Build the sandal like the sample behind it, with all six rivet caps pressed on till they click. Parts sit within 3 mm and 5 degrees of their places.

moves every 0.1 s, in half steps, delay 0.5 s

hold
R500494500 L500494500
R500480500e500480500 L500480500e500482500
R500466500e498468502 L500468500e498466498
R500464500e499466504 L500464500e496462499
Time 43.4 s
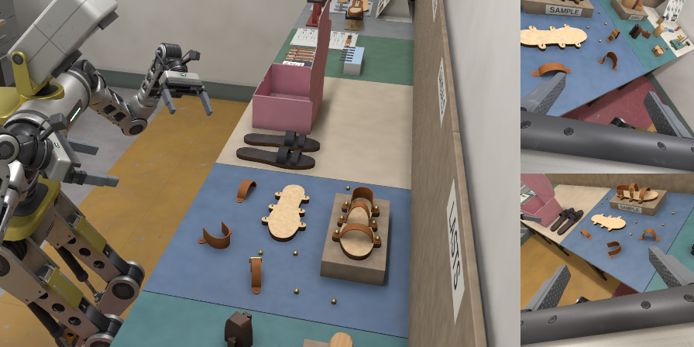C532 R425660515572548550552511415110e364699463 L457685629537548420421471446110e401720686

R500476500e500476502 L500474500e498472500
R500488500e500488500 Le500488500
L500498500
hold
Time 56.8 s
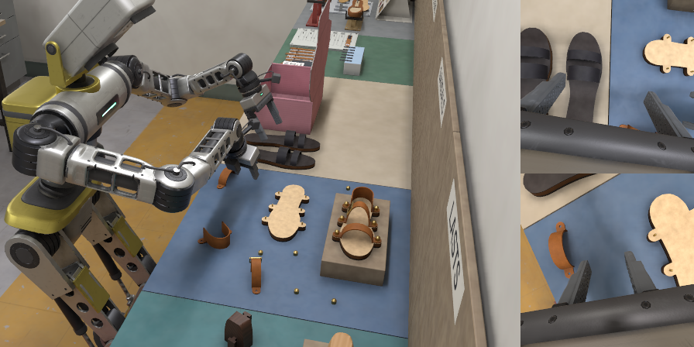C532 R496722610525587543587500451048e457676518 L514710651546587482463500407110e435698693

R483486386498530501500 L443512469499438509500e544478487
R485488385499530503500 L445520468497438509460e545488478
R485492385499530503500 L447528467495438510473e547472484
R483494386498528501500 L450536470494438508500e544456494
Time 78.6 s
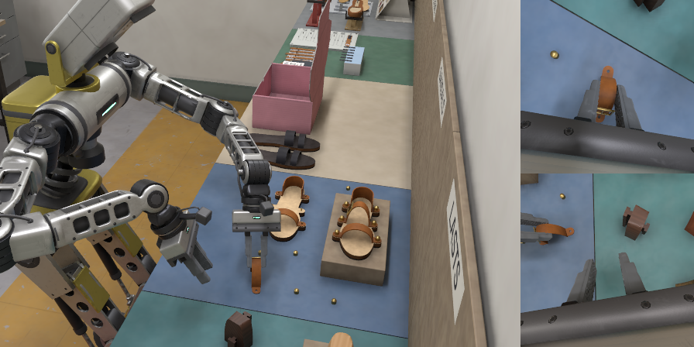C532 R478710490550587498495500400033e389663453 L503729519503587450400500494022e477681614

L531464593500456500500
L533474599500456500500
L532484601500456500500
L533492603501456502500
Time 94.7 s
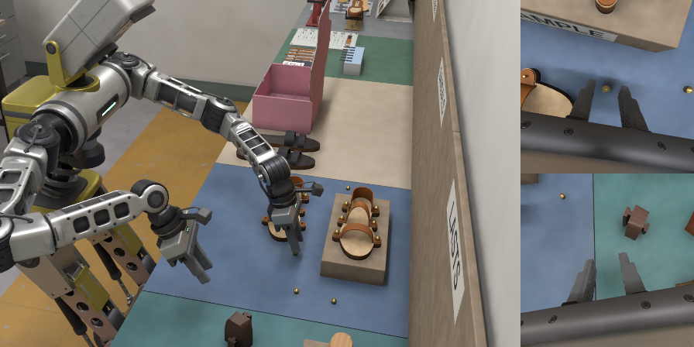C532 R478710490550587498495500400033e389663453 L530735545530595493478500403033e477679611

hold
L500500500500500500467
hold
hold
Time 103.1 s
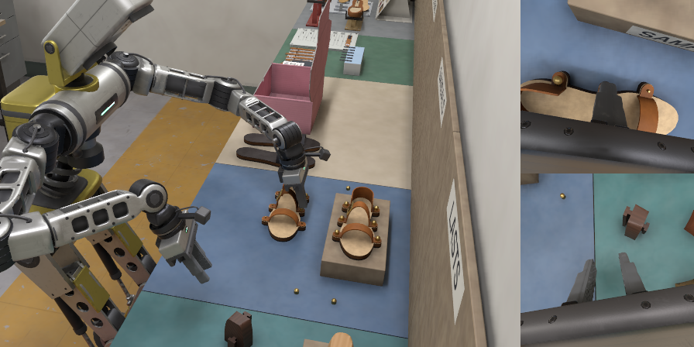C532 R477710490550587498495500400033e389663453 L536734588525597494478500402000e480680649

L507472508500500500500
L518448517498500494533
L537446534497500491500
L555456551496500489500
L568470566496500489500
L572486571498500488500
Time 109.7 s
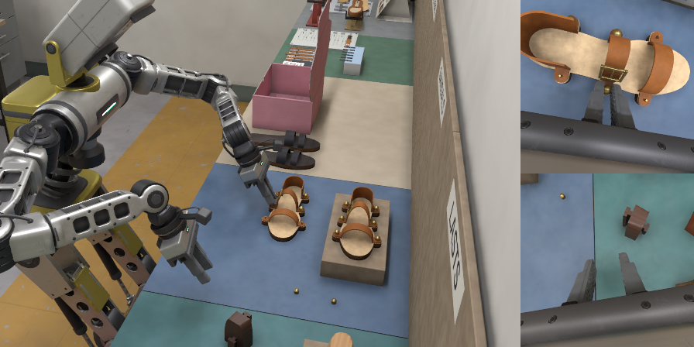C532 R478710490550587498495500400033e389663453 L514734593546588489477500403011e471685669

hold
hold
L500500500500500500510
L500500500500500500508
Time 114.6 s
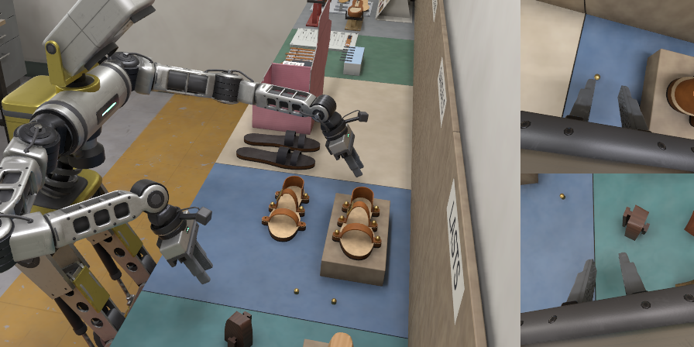C532 R478710489550587498495500400033e389663453 L579724616555582487478500403033e481675650

hold
hold
hold
hold
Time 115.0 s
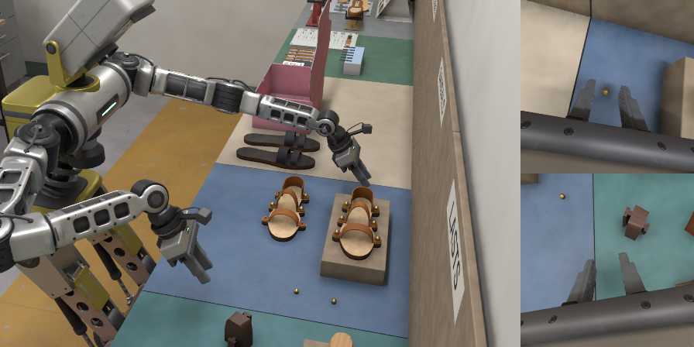C532 R478710490550587498495500400033e389663453 L584733618559579486477500403033e482677639

L500500500
Le501508496
hold
Le498512494
L502508499
L499522498
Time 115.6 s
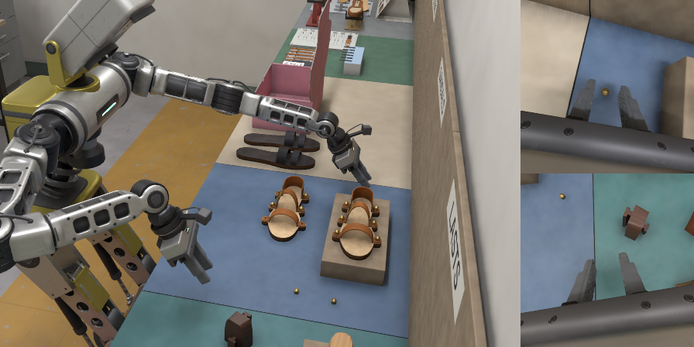C532 R478710489550587498495500400033e389663453 L585734618560579486477500403033e482678639

L501524497500498500500
L498522501e507480451
L497516499e501488472
L496512499e501510502
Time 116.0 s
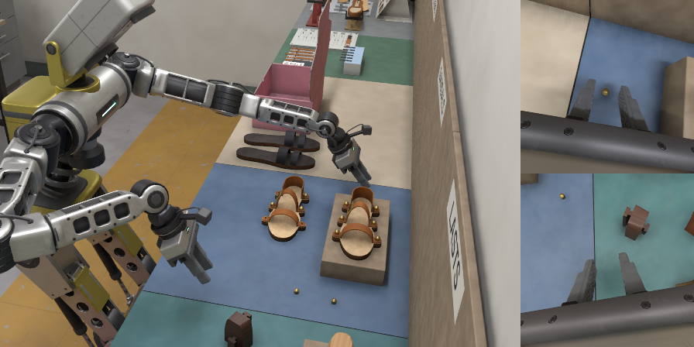C532 R478710489550587498495500400033e389663453 L585734618560579486477500403033e481680638

L498508501e498512511
Le499504504
hold
L500500500501500502467
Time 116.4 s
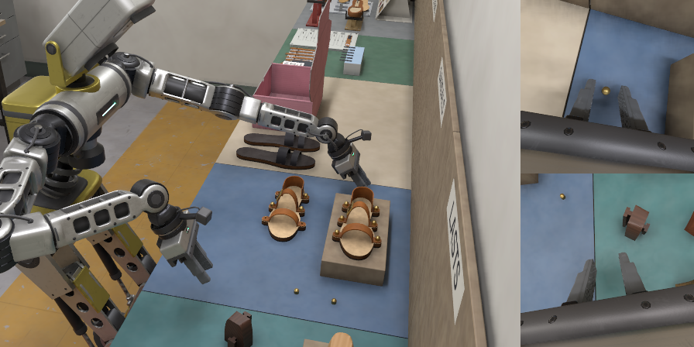C532 R478710489550587498495500400033e389663453 L585738617560579486478500402033e482677631

hold
L500500500500500500500e503484478
hold
hold
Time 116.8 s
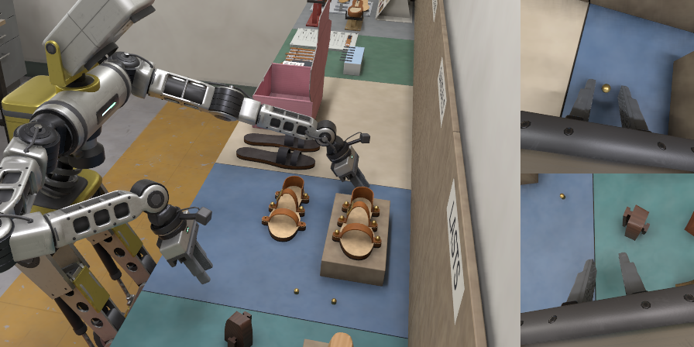C532 R478710489550587498495500400033e389663453 L584740617560579486478500402033e481679631

hold
hold
hold
L502488499
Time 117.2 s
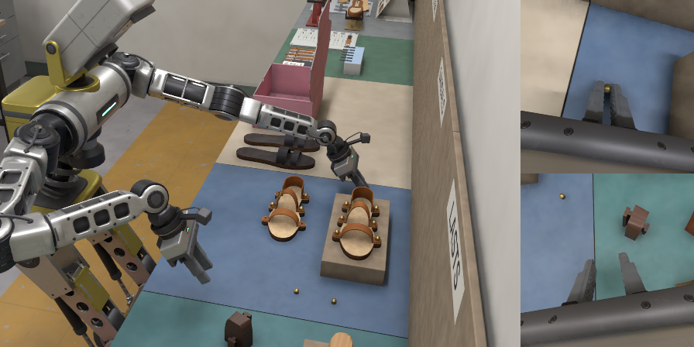C532 R478710490550587498495500400033e389663453 L584740618560579487478500402011e482677629

L508474499e499500522
L506466498e496524563
L496452501e496524582
L496428501e497500566
L498420501e501480542
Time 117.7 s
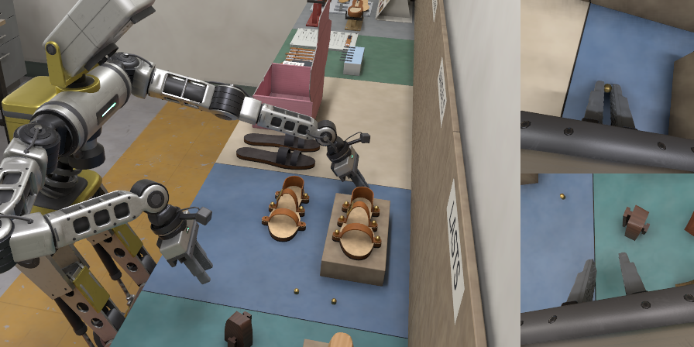C532 R478710489550587498495500400033e389663453 L584740618560579487478500402011e482676628

L499428498
L500446500
L502462499
L502482499
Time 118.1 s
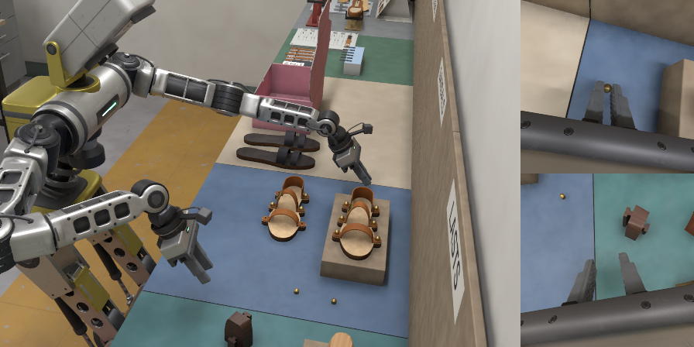C532 R478710490550587498495500400033e389663453 L585730618560579487478500402011e482679638

hold
L500500500
hold
hold
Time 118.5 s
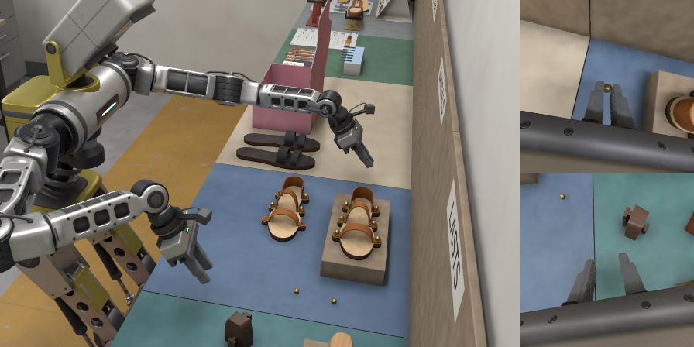C532 R478710489550587498495500400033e389663453 L584717618560579487478500402011e482674645

L498498501
L497492499
L494486496
L491480492
L487478492
L482476489
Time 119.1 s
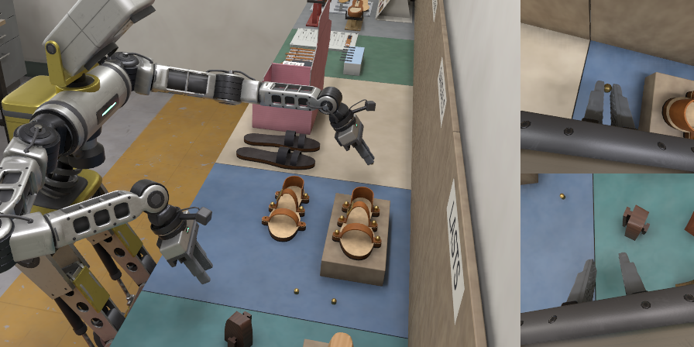C532 R478710489550587498495500400033e389663453 L585715617560579487478500402011e482673645

L477476487e494492532
L470480487
L461482486
L454486484e488500540
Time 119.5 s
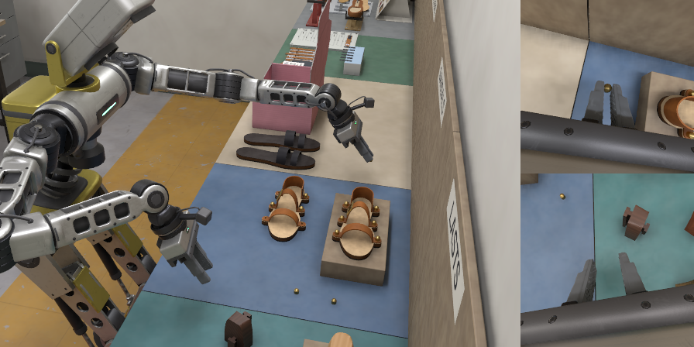C532 R478710489550587498495500400033e389663453 L583711616560579487478500402011e482673647

L448492484e487498542
L442498486e487496542
L436504486e482498546
L429506488e480498547
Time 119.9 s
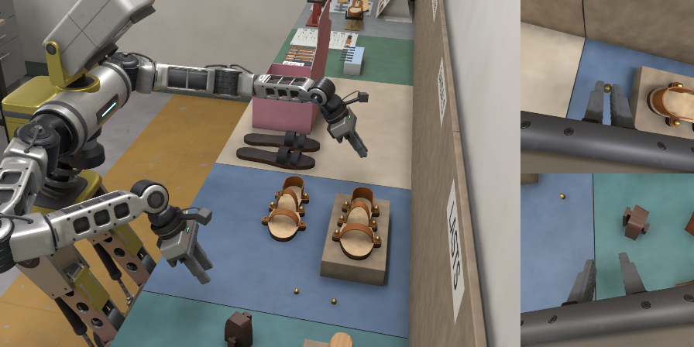C532 R478710489550587498495500400033e389663453 L577707614560579487478500402011e481672653

L422510488e477500546
L421514491e477496544
L420518493500502500500e478492541
L418518496e475498540
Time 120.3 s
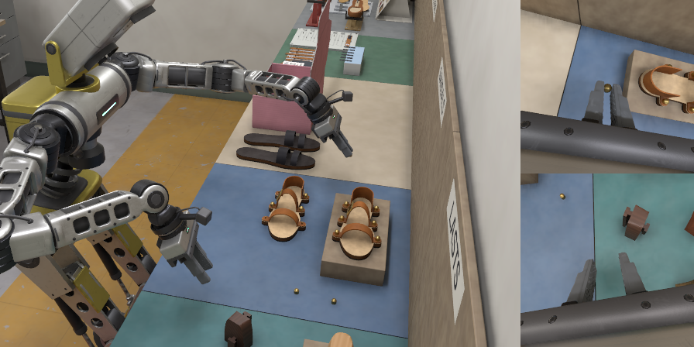C532 R478710489550587498495500400033e389663453 L566705610560579487478500402011e478672662

L419518498e476500535
L424516500e479496530
L431516502e481496525
L437514502e482496523
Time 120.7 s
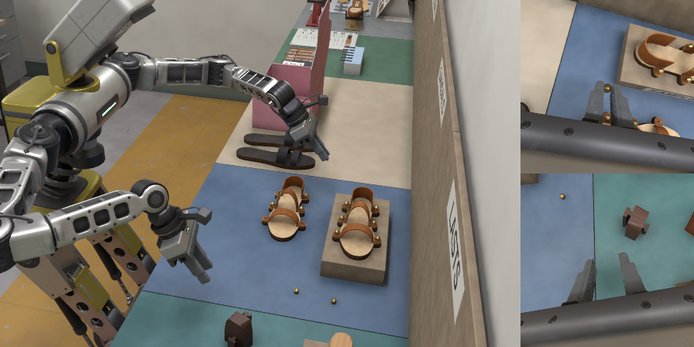C532 R478710489550587498495500400033e389663453 L549708608560579487478500402011e474672672

L444512502e486494520
L454510503
L465506503
L477504501
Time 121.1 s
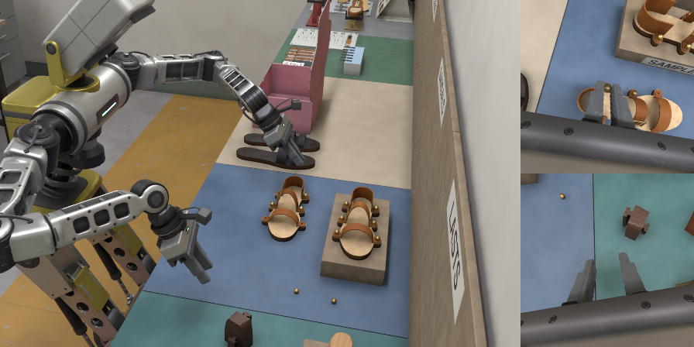C532 R478710489550587498495500400033e389663453 L532711608560578486478500403011e468671680

L489502499
hold
hold
L500514500
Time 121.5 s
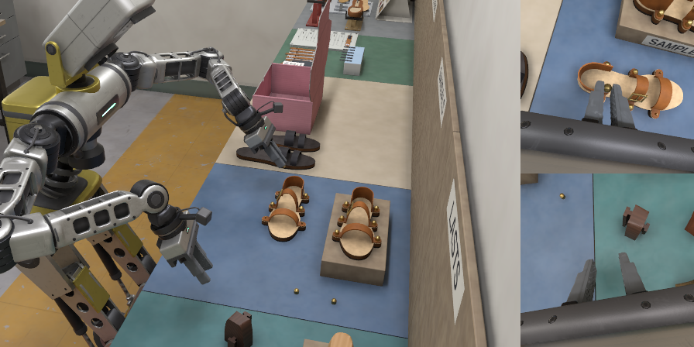C532 R478710489550587498495500400033e389663453 L521714609560579486478500403011e465670685

L500528500
L500544500
L500554500
L500556500
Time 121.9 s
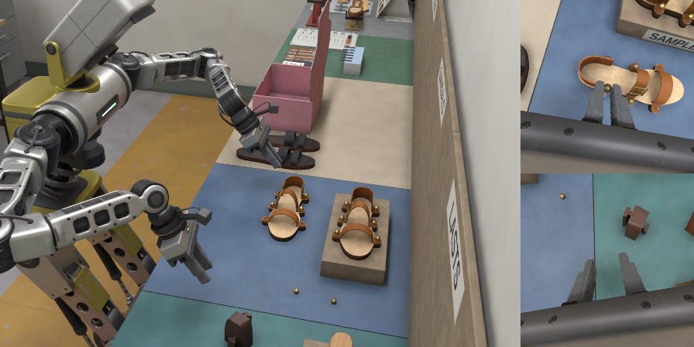C532 R478710489550587498495500400033e389663453 L518714609560579486478500403011e464670685

L500548500
L498536501
L500526500
L500514500
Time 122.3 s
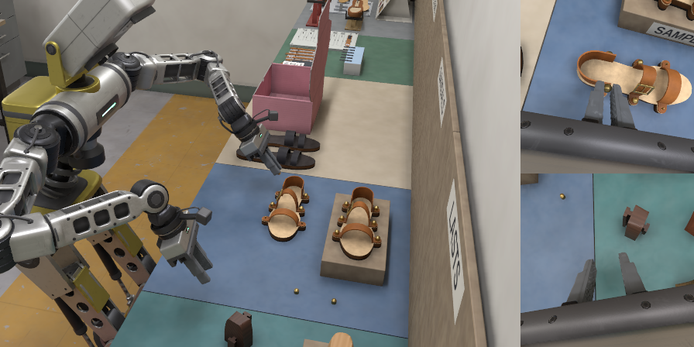C532 R478710489550587498495500400033e389663453 L518721609560579486478500403011e464673685

hold
hold
L502502499
L504506501501498502500e505494496
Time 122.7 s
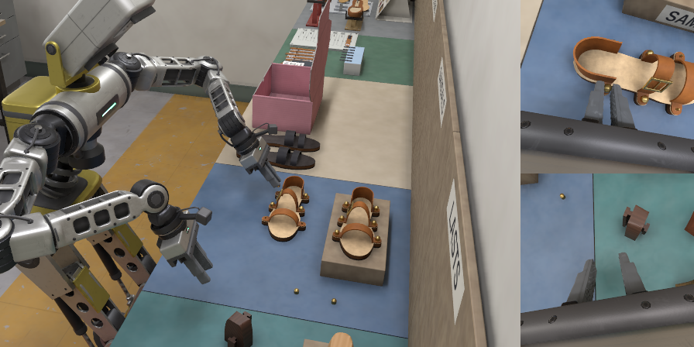C532 R478710489550587498495500400033e389663453 L518730609560579486477500403011e463677685

L504508501
L504508499
L500508500
L500506500
L500506500
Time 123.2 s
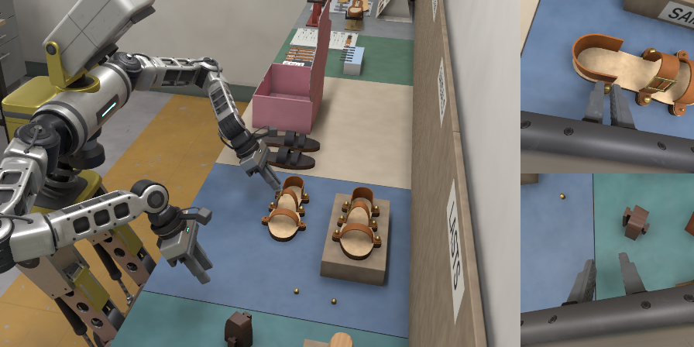C532 R478710489550587498495500400033e389663453 L518732609560579486478500403011e463678684

L500506500
L500506500
L500506500
hold
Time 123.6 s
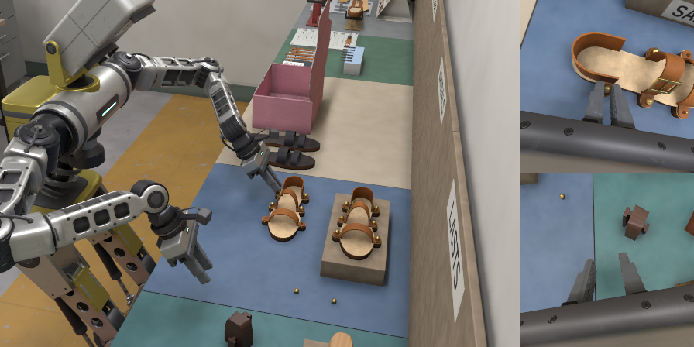C532 R478710489550587498495500400033e389663453 L519734609560579487478500402011e464678683

hold
hold
L500500500500500500510
L500500500500500500508
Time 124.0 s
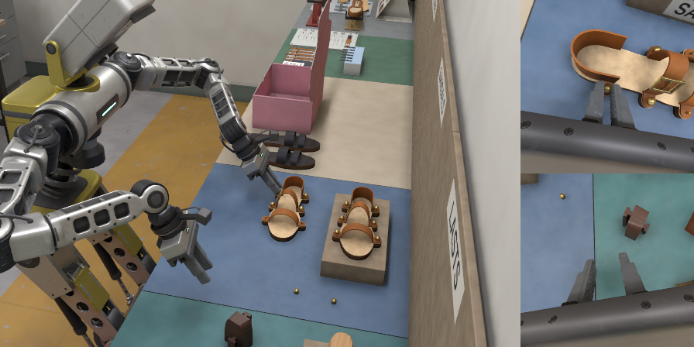C532 R478710489550587498495500400033e389663453 L519735609560579487478500402011e464678683

hold
hold
L501498502502500512500
L499492503507500534500
L500488500512500549500
